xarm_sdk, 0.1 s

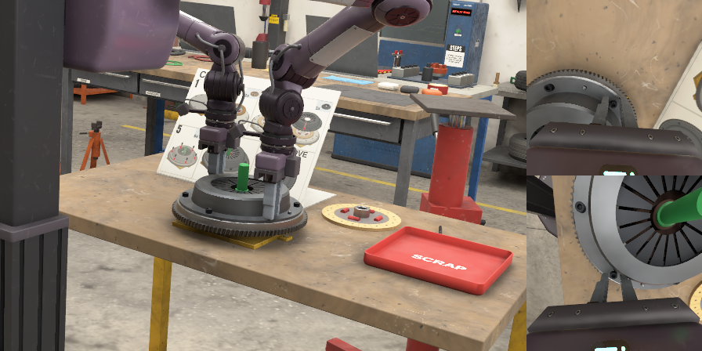R 356 -203 871, 0 0 -100, 98 21 0, 21. L 467 10 871, 0 1 -100, 98 21 1, 20. Base. Camera -870 -909 1296, 83 50 -24, 53 -84 9
right.set_servo_cartesian([356.1, -202.9, 870.7, 180.0, 0.0, 102.2])
right.set_gripper_position(163)
left.set_servo_cartesian([467.2, 9.6, 871.1, 179.7, -0.3, 101.9])
left.set_gripper_position(153)
base.move(0.0, 0.0, 0.0)

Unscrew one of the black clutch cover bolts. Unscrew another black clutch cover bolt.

right.set_servo_cartesian([355.4, -202.8, 870.8, 180.0, 0.0, 89.9])
right.set_gripper_position(203)
left.set_servo_cartesian([469.1, 10.0, 870.3, 179.8, -0.1, 89.9])
left.set_gripper_position(207)
base.move(0.1, 0.0, 0.0)
